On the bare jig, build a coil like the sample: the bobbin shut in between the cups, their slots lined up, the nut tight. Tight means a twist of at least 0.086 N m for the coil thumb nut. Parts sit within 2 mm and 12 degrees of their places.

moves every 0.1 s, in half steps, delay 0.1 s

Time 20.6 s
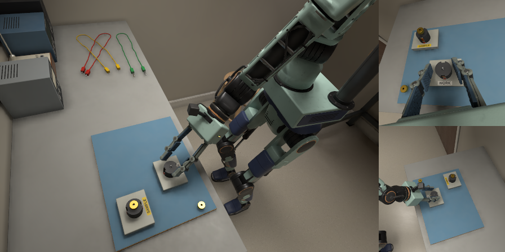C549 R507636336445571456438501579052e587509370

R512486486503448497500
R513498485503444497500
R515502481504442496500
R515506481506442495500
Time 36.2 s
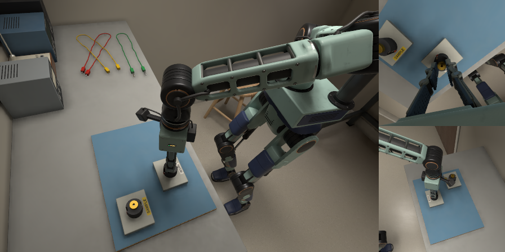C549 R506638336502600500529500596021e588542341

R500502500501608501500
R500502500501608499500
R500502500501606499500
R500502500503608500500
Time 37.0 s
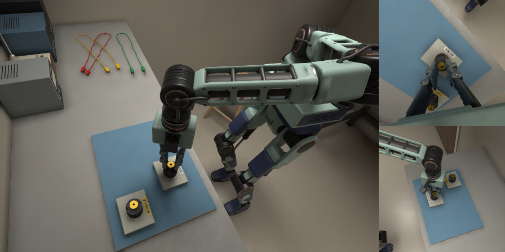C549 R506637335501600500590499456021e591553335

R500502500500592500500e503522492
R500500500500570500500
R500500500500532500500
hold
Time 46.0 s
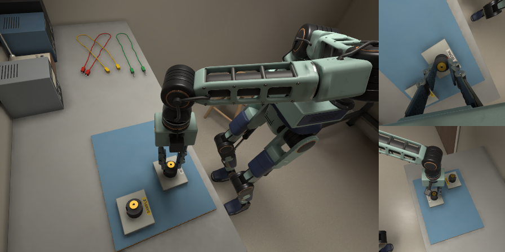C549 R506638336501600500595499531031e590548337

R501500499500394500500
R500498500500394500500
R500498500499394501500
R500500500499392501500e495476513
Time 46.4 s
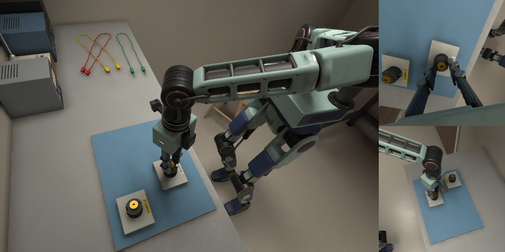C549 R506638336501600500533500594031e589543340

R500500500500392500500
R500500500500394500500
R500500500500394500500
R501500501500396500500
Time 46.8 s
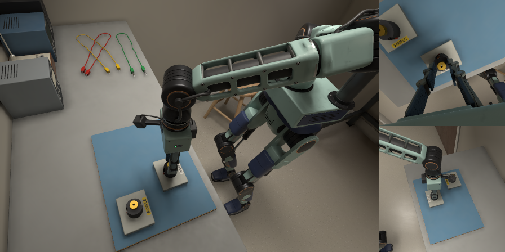C549 R506638336501600500463500593031e586537344

R500498500500392500500
R500500500500394500500
R500500500500394500500e488480519
R500500500500394500500
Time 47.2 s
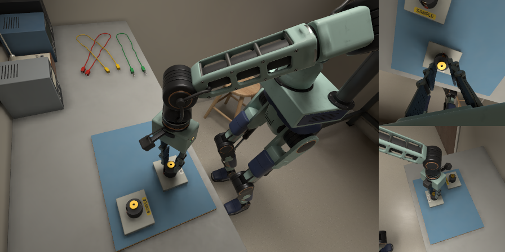C549 R506638336501600501404501527031e583532348

R500498500500392500500
R500498500499394499500
R500500500499396499500
R500500500500394500500
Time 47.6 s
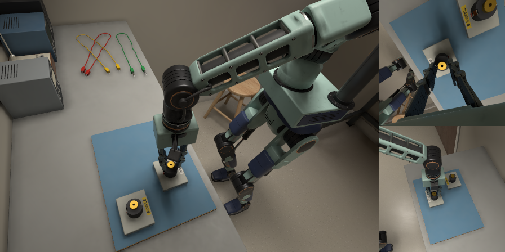C549 R506638336502600501410502457031e579527354

R500500500500402500500
R500500500500418500500
R500500500500450500500e494494508
hold
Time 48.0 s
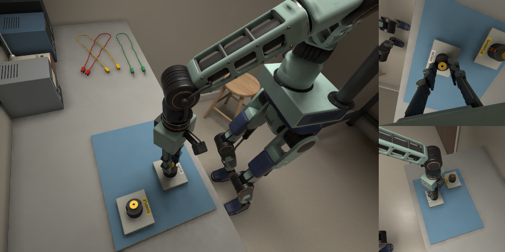C549 R506639336501600502457502410031e577524358

hold
hold
R499500501500500500486
hold
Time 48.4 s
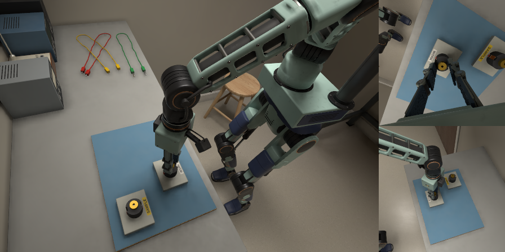C549 R506639336501600501459502409027e577524358

R500500500
hold
R501500501500506500492
R500500500499536499500
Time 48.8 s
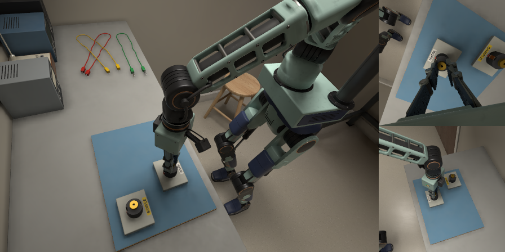C549 R506639336501600501455501411021e577524358

R499500501499570499500
R499500501500594500504
R500500500501602501500
R500500500501606501500
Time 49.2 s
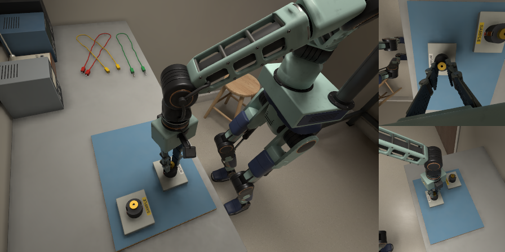C549 R506638336501600500407501463021e579527354

R499500501500606500500e521526470
R499500501501606499500
R499500501503606500500
R499500501503608500500
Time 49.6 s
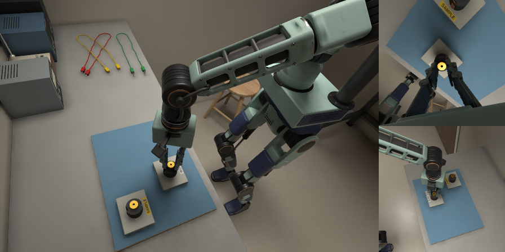C549 R506638336502600500405502532021e583533348

R499500501500608500500
R499500501501606501500
R499500501501606501500
R499500501500606500500
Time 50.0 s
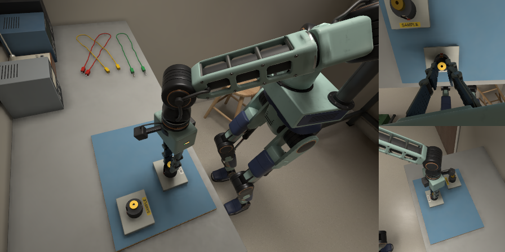C549 R506638336501600500469501595021e586538344

R499500501501608499500e512532478
R499500501501606499500
R500500500501606501500
R499500501501608501500
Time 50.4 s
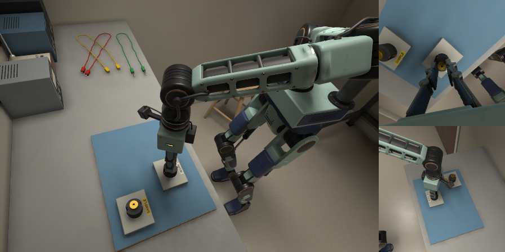C549 R506638336501600499539500592021e589544340

R499500501501606499500
R499500501501606499500e506530486
R500500500500608500500
R500500500500608500500
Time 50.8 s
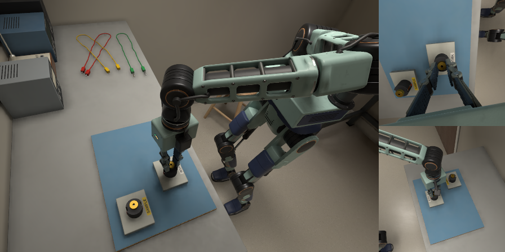C549 R506638335501600499594499535021e590549337

R499500501501608499500
R499500501501608499500e503530489
R499500501500604500500
R500500500500598500500
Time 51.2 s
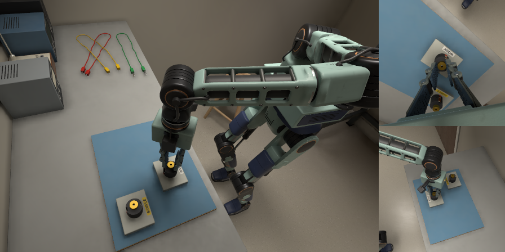C549 R506638335501600499585499448021e591555335

R500500500500584500500
R499500501500550500500
hold
hold
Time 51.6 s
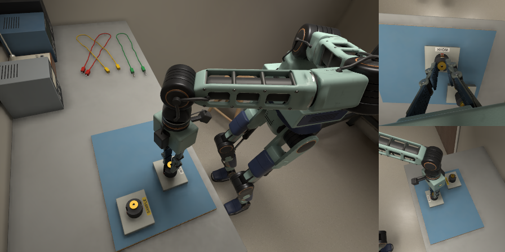C549 R506638335501600499565499424021e592556334

hold
R500500500500500500510
hold
hold
hold
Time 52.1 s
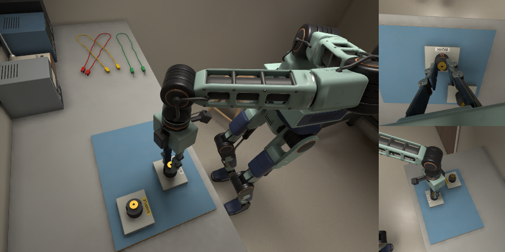C549 R505638335501600499565499424032e592556334

R500502500500480500500
R500502500500444500500
R499500501501416501500e498488504
R500500500501402501500
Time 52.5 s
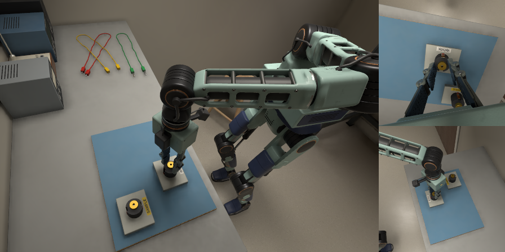C549 R505638335501600499584499446032e591554335

R501500499500394500500
R500498500500392500500e494480508
R500498500500392500500
R500500500500392500500
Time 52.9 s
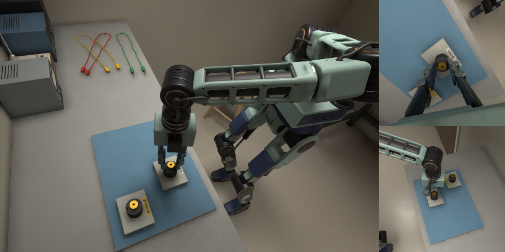C549 R505638336501600500594499533032e590550337

R500500500500392500500
R500500500500392500500
R500500500500392500500e497480511
R500500500499390501500
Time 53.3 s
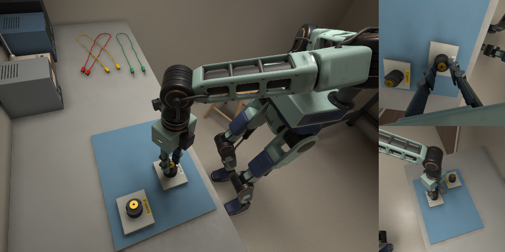C549 R505638336501600500540499592032e588544340

R500500500499390501500
R500498500500392500500
R500500500501390501500
R500500500500392500500
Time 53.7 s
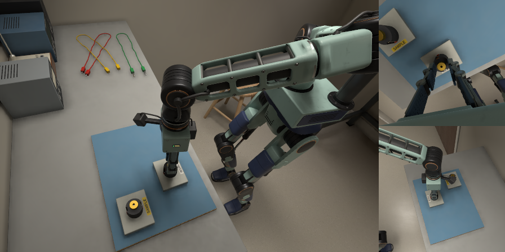C549 R505638336501600500458500591032e586538344

R500500500500392500500e489476518
R500500500499392501500
R501500499500392500500
R500498500500392500500
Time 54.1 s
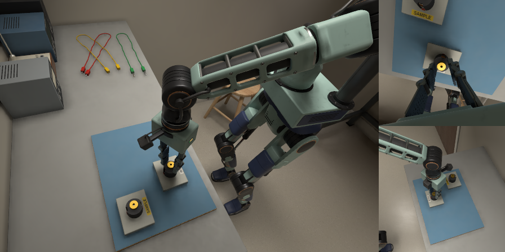C549 R506639336501600501405501530032e583533348

R500500500500394500500
R500500500500390500500e485480522
R500500500500392500500
R500500500500392500500
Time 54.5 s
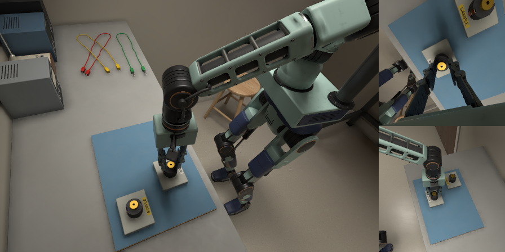C549 R506639336501600501414501450032e580528353

R499498501500398500500
R500498500500404500500
R501500499499432499500
R501500501499470499500
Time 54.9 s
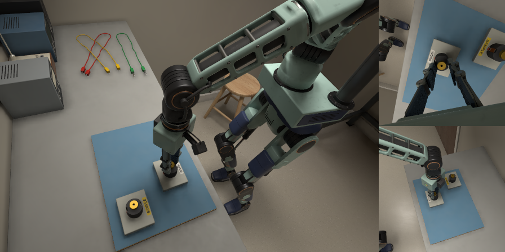C549 R506639336501600501464501407032e576524359

R500500500500492500500
hold
hold
hold
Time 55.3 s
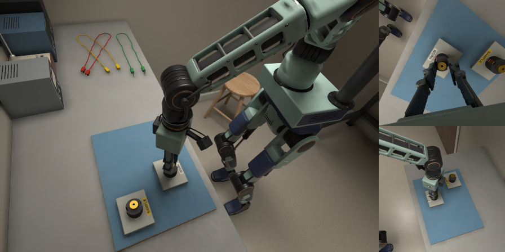C549 R506639336501600501468501405032e576524359

R499500501500502500484
hold
hold
hold
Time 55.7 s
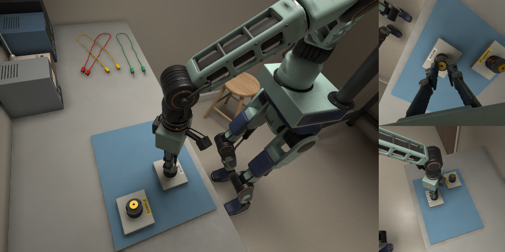C549 R506639336501600501467501406022e576524359

R500500500500506500500
R500500500500536500500
R500500500500572500490e517514477
R500500500500596500500
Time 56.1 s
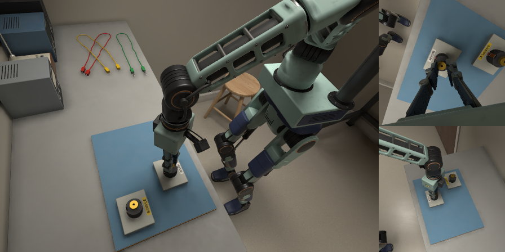C549 R506639336501600500435501424021e578525357

R500500500500606500500
R500500500501610499500
R500500500501612499500
R500500500503610500500
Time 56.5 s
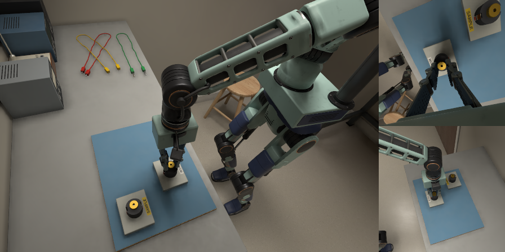C549 R506639336502600500401502488021e581530351

R500500500501608501500
R500500500501610501500e518528473
R497500500500612500500
R497500500501610501500
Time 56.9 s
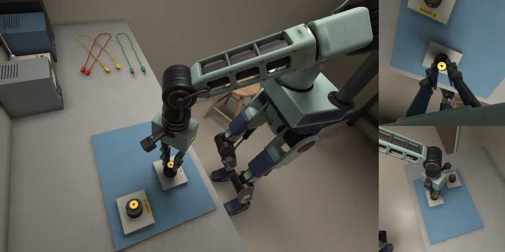C549 R506638336502600500432501573021e585535346

R497500500501610501500
R497500500501610501500e515532478
R497500500501612501500
R497500500501612501500
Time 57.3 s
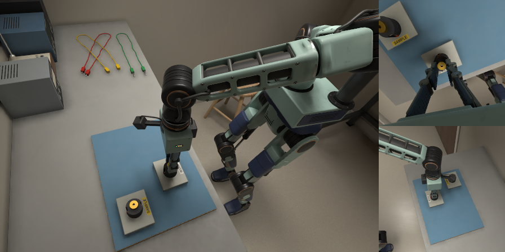C549 R506638336501600500510500600021e588542341

R497500503500610500500
R497500503500612500500
R497500503503610500500e509532483
R497500503503598500500
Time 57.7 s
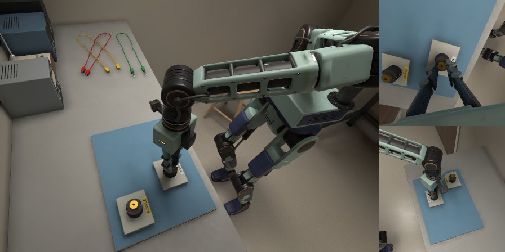C549 R506638335501600500580499560021e590547338

R497500503501586501500
R497500503500578500500
R497500503500570500500
R498500504500562500500
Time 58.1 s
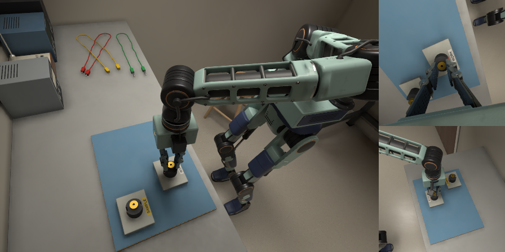C549 R505638336501600499600499508022e591551336

R499500501500556500500e503520492
R499500501501552499500
R497500500500544500500
R499500501500528500500
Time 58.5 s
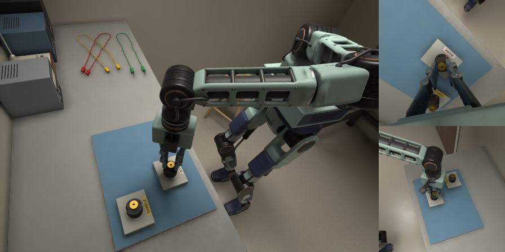C549 R506638335501600499596499472021e591554335

hold
hold
R499500501501522501500
R497500500501542501500
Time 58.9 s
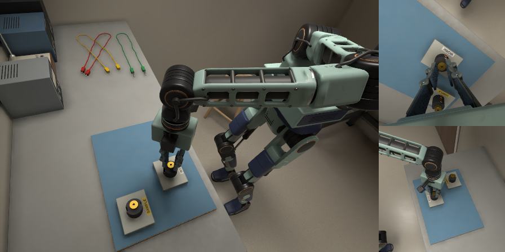C549 R506638335501600500592499461021e591555335

R497500500500546500500
R499500501500542500500
R499500501500538500500
R499500501500534500500
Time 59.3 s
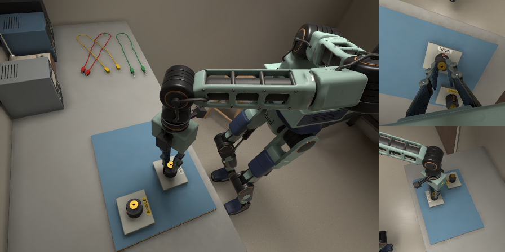C549 R505638335501600500576499435021e591556334

R499500501500522500500
hold
hold
R499500501501498501519
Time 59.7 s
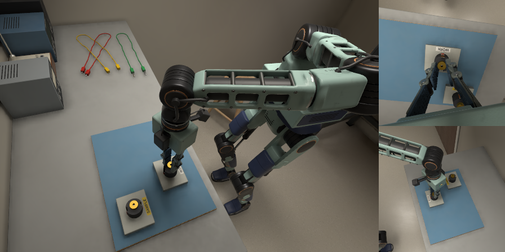C549 R505638335501600500571499430021e591556334

hold
R500500500500500500500
hold
R500496500
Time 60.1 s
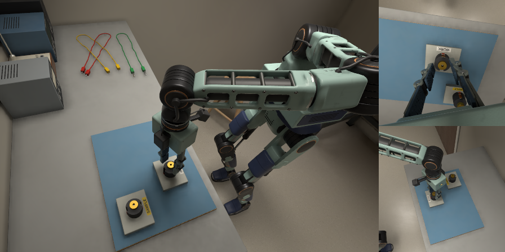C549 R505638335501600500572499430040e591556334

R501478501
R503456503
R510434508e514472506
R518424514
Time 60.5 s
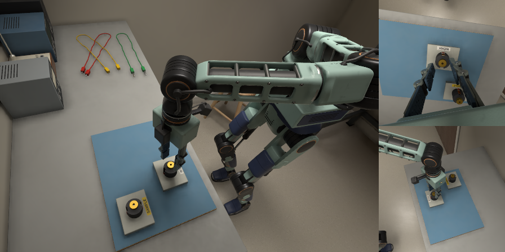C549 R506629336500600500572499430040e593552335

R527426521
R532436523
R526454520
R518470514
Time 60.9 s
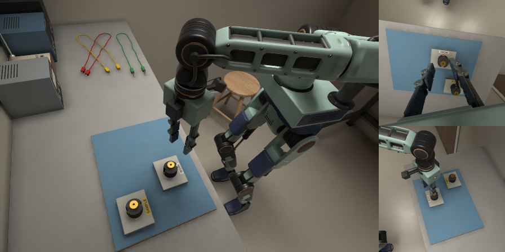C549 R513614341500600499571499430040e599544337

R508486506
hold
R500500500
hold
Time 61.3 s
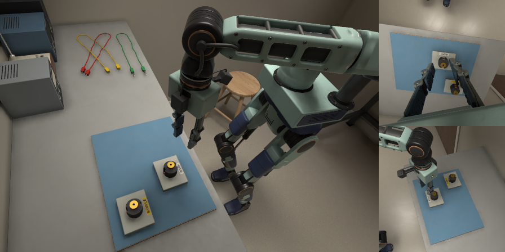C549 R513613342501600499572499430040e600543338

hold
hold
hold
hold
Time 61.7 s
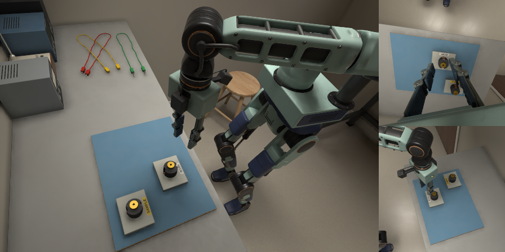C549 R513613342501600500572499430040e600543338

hold
hold
hold
hold
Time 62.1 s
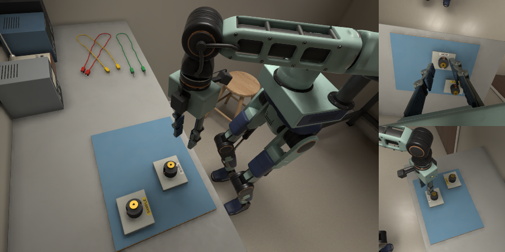C549 R513613342501600500572499430040e600543338

done
